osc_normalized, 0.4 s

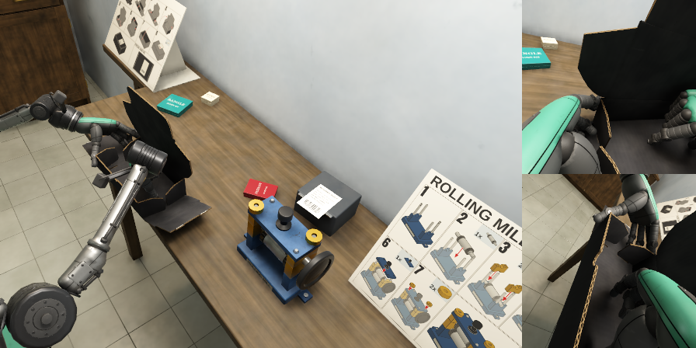R 620 -49 836, 15 -2 -99, 14 99 0, 53, tips 13 0 124, 14 93 125, 6 43 73, -10 40 64, -21 39 58. L 613 88 858, 8 -79 -60, -99 -11 1, 96, tips 14 28 114, 22 -125 115, 4 -125 121, -12 -84 123, -27 -80 110. Base. Camera 377 -727 1559, 49 53 -69, 78 -62 7

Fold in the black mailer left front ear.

[0.000, 0.000, 0.000, 0.000, 0.000, 0.000, -0.12, 0.000, 0.000, 0.000, 0.000, 0.000, 0.000, 0.000, 0.000, 0.000, 0.000, 0.000, 0.000, 0.000, 0.000, 0.000, -0.002, 0.016, -0.016, 0.000, 0.000, 0.000, -1.00, 0.000, 0.000, 0.000, 0.000, 0.022, 0.010, 0.000, 0.000, 0.000, -0.009, -0.068, -0.009, 0.014, -0.053, -0.020, 0.000, 0.000, 0.000]
